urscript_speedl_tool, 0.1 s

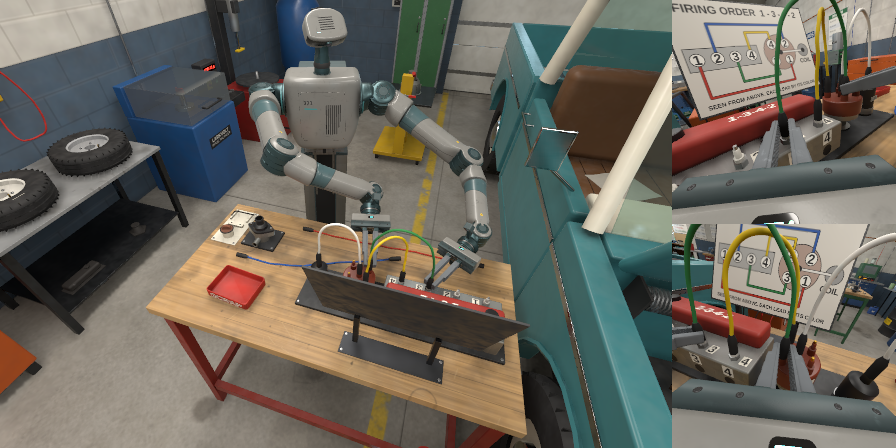R 108 768 670, -6 35 -94, -100 -1 6, 16. L 295 796 616, -73 15 -66, -67 0 74, 17. Base. Camera 915, 0 67 74, 100 0 0

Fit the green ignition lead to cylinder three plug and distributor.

speedl(in_tool([0.000, 0.000, 0.000, 0.00, 0.00, 0.00]), a=5) # right
rq_move(255) # right
speedl(in_tool([0.000, 0.000, 0.000, 0.00, 0.00, 0.00]), a=5) # left
rq_move(255) # left
set_base([0.000, 0.000, 0.00])
